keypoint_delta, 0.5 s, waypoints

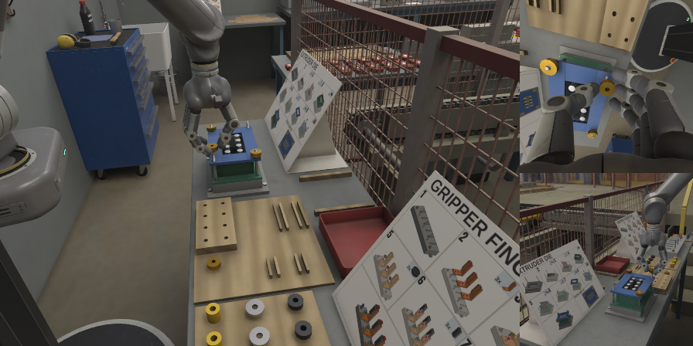R -138 408 819, -2 100 -2, -95 -3 -32, 25, tips 0 -24 176, 30 18 177, 0 25 179, -30 17 177. Base. Camera 1427, -2 53 85, 100 4 0

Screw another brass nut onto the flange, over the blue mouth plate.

R502505495485499494514499504t500507498i500500500m500489497r500500500 B500500500
